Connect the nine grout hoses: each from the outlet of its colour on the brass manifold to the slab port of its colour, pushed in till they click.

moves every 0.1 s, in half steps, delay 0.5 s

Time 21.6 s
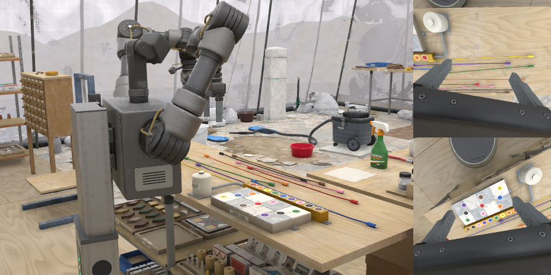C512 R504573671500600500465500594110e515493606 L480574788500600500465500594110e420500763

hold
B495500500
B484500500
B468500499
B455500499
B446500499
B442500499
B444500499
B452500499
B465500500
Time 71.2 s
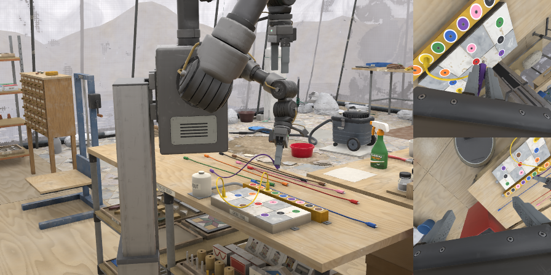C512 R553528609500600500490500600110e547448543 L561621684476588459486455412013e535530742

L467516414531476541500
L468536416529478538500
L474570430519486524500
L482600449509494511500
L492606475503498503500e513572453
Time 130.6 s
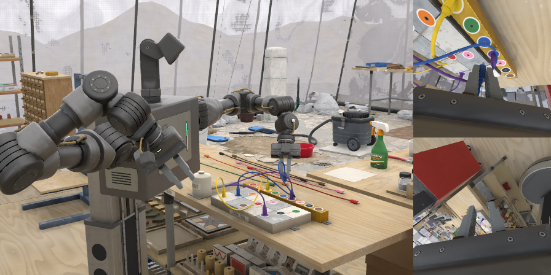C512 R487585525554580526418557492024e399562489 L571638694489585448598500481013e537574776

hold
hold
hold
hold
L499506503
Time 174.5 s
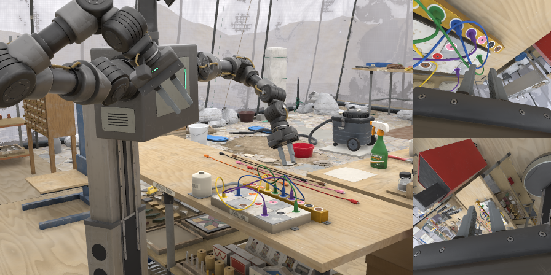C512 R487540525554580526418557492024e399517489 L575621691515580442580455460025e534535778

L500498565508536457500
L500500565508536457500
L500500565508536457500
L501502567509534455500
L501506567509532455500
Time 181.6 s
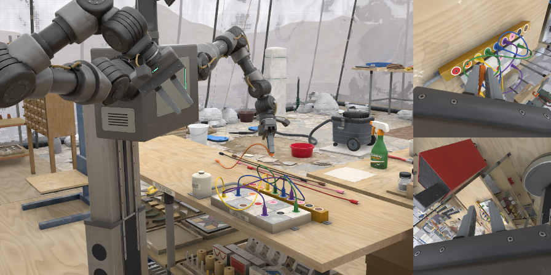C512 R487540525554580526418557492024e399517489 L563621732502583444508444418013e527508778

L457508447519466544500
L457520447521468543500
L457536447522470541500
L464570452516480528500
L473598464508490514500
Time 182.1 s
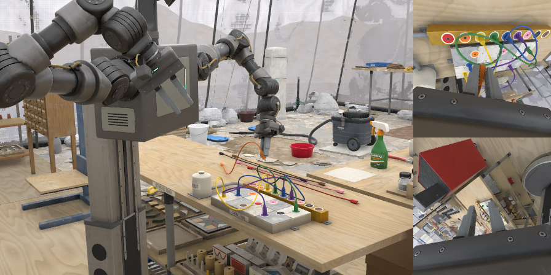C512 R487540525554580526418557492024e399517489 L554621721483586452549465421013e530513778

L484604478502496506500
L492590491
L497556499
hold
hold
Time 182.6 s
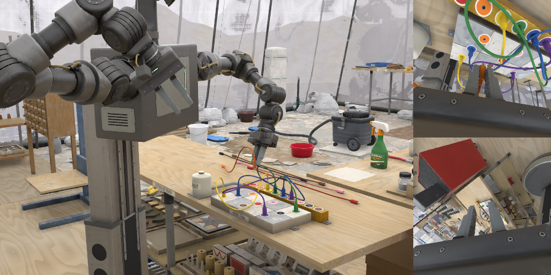C512 R487540525554580526418557492024e399517489 L544628708467585459574497433013e534536777

hold
hold
hold
L502508499
L502516499
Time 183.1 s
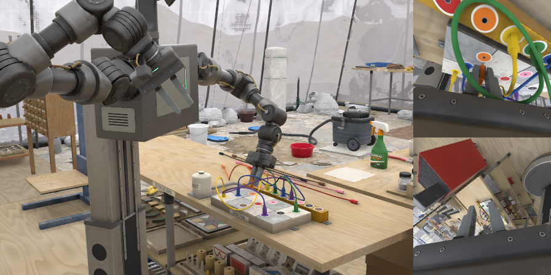C512 R487540525554580526418557492024e399517489 L542646706465585460576500435013e534554774

L502518499
L500514500
L500514500
L500516500
L500520500
L500526500
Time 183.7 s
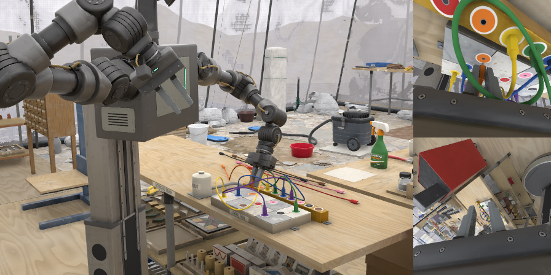C512 R487540525554580526418557492024e399517489 L542648705465585460576500435013e534556773

L500532500
L500536500
L500534500
L500528500
L500518500
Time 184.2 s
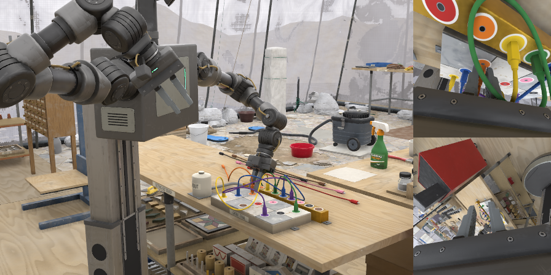C512 R486540525554580526419557492024e399517489 L542651706465584459576500434013e534558773

L500510500
L500502500
L502498499
hold
hold
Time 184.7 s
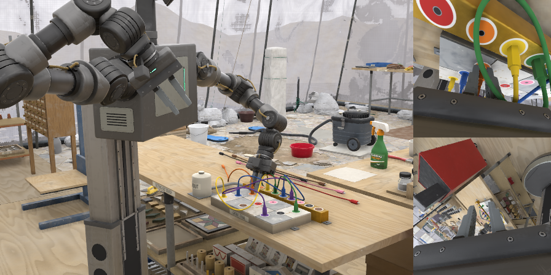C512 R486541524554580526419558492024e399517489 L542652706464584459576500434013e534559772

hold
hold
L502498499500500500511
hold
hold
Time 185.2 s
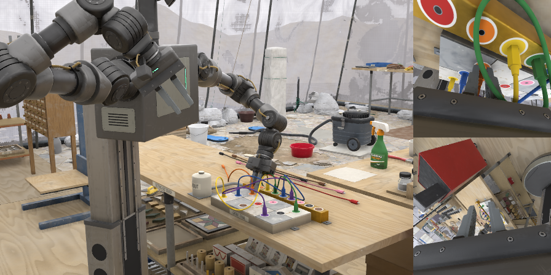C512 R487540525554580526418557492024e399517489 L542652705465584460576500435013e534559773

hold
L502492504
L514462518
L528424534
L533390540504500498500
L526376541508498499500
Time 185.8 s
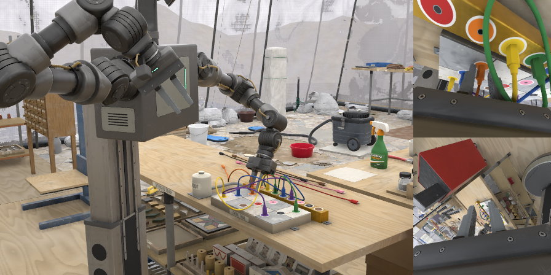C512 R487540525554580526418557492024e399517489 L542652705465585460576500435024e534559773

L506390559522494499500
L488416584532490499500
L472454608543486499500
L467480621547486497500
L467496625549484496500e486428497
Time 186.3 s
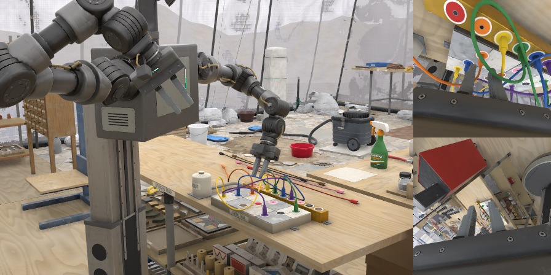C512 R487540525554580526418557492024e399517489 L547636711466585461576501435024e534547776

L469500625550484494500
L470500622551484491500
L469500620550484489500
L470498617549484488500
L470498617551484487500
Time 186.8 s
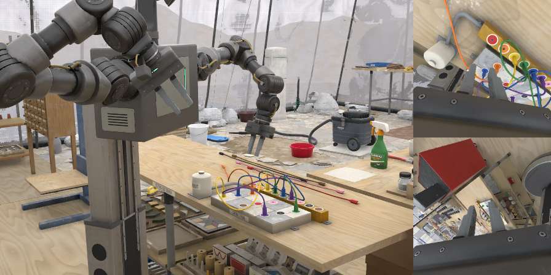C512 R487540525554580526418557492024e399517489 L543622737471595489583519447024e531514778

L469498616550484485500
L469498616549484483500
L471500615549486481500
L471506615550486480500
L470520613548486479500
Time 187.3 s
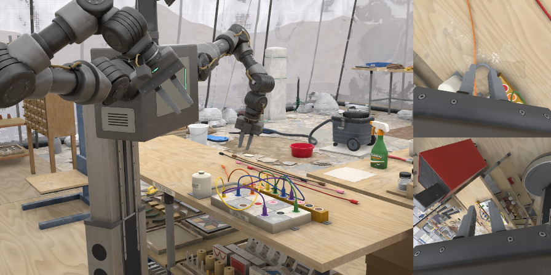C512 R487540525554580526418557492024e399517489 L536622763478595521590528467024e530506777

L471538610548488479500
L474560601545490478500
L477580588543490477500
L479594579540492476500
L482598569537494480500
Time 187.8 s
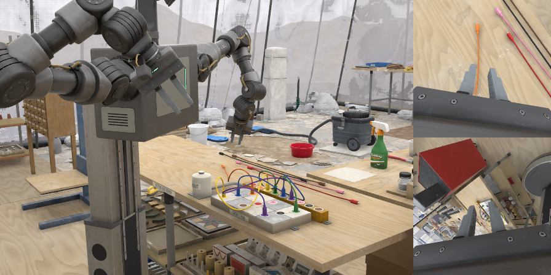C512 R487540525554580526418557492024e399517489 L529622794487580559597521492024e531510777

L481594558525496487500
L485578546512498493500
L490550526
L495522509
hold
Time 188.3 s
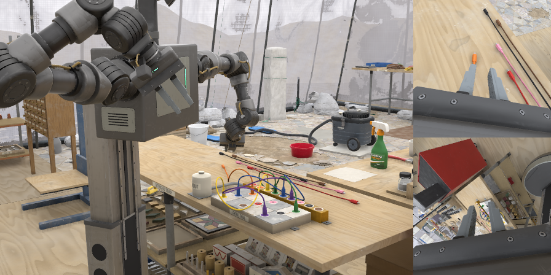C512 R487540525554580526418557492024e399517489 L524641816495557582600503504024e529541780

hold
hold
hold
L500502500
hold
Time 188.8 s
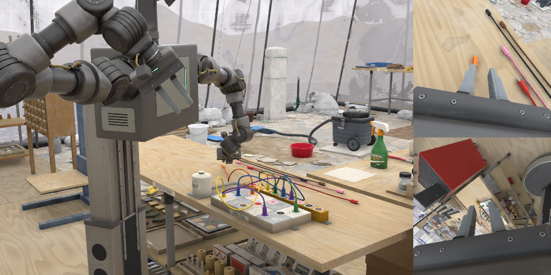C512 R487540525554580526418557492024e399517489 L522651822496553585600500505024e526551779

L499502498
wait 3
L492506523498494501500
L483514547494488501500
L475528563491486499500
L476542560491486499500
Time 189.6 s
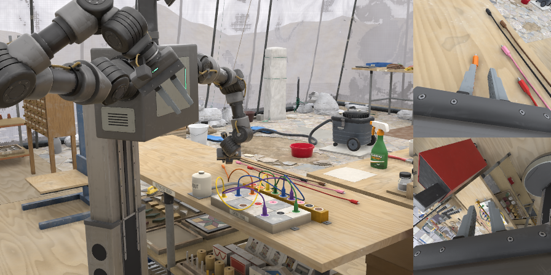C512 R487540525554580526418557492024e399517489 L522651822496553585600500505024e526552779

L484542539
L494532516497496499500
L498518501
L499508498
L502502499
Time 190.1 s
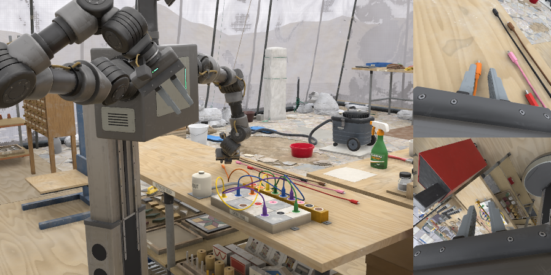C512 R487540525554580526418557492024e399517489 L518655830490556582599500512024e525551779

hold
hold
L500500500500500500476
hold
hold
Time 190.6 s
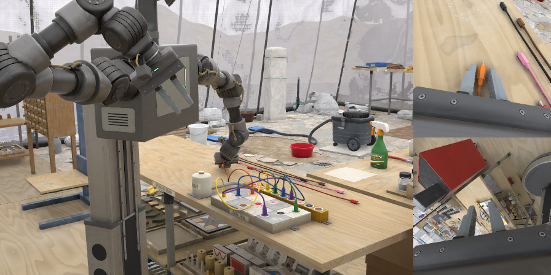C512 R487540525554580526418557492024e399517489 L517661834488557581599500515024e523556779

hold
L500498500
L500482500
L500464500
L500440500
L498432501
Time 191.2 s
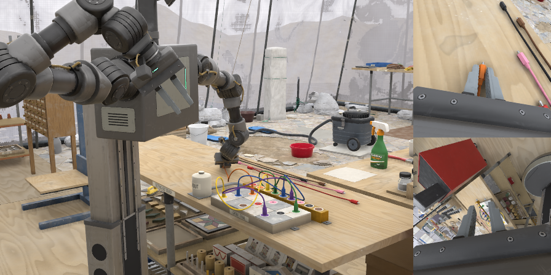C512 R487540525554580526418557492024e399517489 L517661834488557581599500515013e523556779

L498448501
L500476500
hold
hold
hold
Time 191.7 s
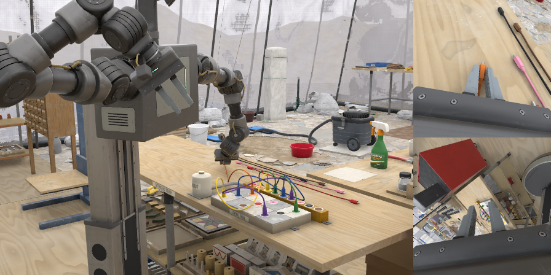C512 R487540525554580526418557492024e399517489 L517655834488558581599500515013e525550780

hold
hold
hold
L498498501
hold
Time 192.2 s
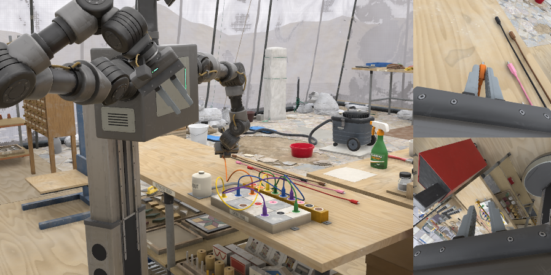C512 R487540525554580526418557492024e399517489 L517649834488557581599500515013e527544780

hold
L500500500
hold
L506484484496500500500
L514458457487500499500
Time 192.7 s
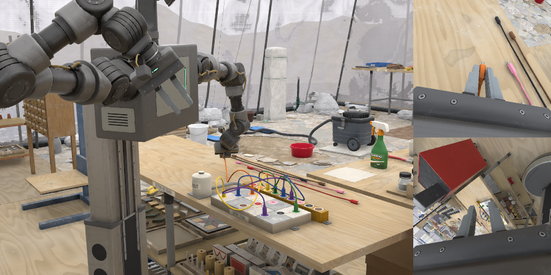C512 R487540525554580526418557492024e399517489 L517648834488557581599500515013e527544780

L525434431475500498500
L528422414463500496500
L529422405456500495500
L527424401453502496500
L530436398450502495500e504366468
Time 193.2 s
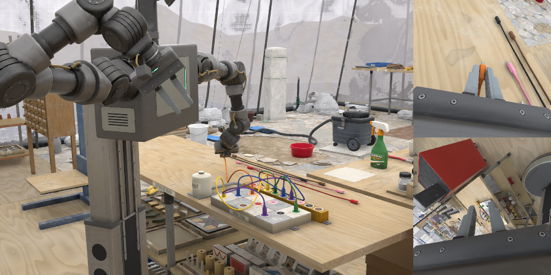C512 R487540525554580526418557492024e399517489 L518645831488560579599500515013e528539780

L533448394447502494500
L535464389446500495500
L535476385446502495500
L538486381445502493500
L538494381447502492500
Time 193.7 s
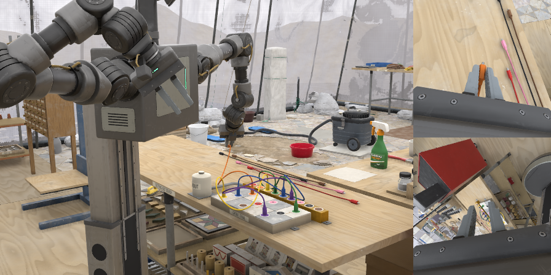C512 R487540525554580526418557492024e399517489 L524629811490581558599502514013e534512776

L540500380447502492500
L539502379447502492500
L539500379447502492500
L540498376447502492500
L541498373449502492500
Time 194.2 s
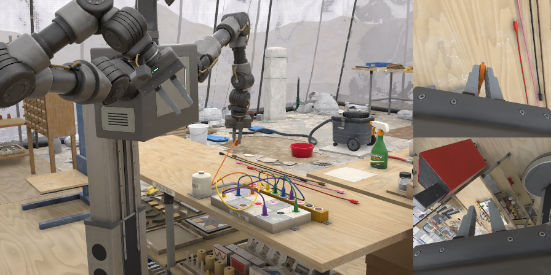C512 R487540525554580526418557492024e399517489 L533622781495599515599503511013e529490771

L542496371451502493500
L542506371453502492500
L541520373456502493500
L537548393465500495500
L526582424480500498500
